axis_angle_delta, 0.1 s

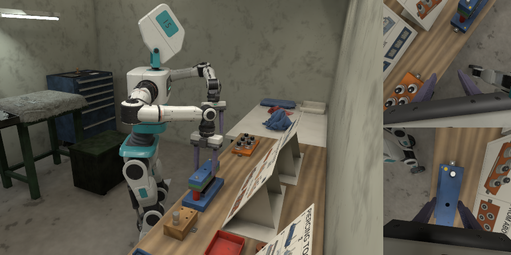R 350 -486 121, -1 -2 -100, 91 -42 0, 68. L 410 -131 172, 7 -20 -98, -94 -33 0, 68. Base. Camera 304 -1550 687, -1 94 -33, 100 2 2

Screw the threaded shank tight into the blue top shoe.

right position: 0.1 -0.1 0.0
left position: 0.0 0.0 0.0
